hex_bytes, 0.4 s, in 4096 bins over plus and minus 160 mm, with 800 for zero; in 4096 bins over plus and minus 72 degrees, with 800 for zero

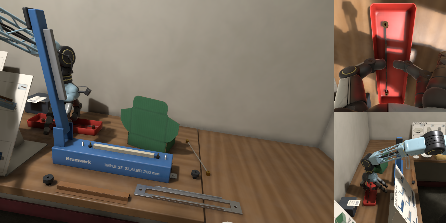R -367 409 846, 12 99 2, -10 3 -99, 16, tips 0 -23 158, 30 123 159, 0 16 160, -30 122 159. Camera 437, 4 34 94, 99 -12 0

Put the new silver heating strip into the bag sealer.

82D7F4656800800800F188008367F48008008008007DF7ED8007FB807
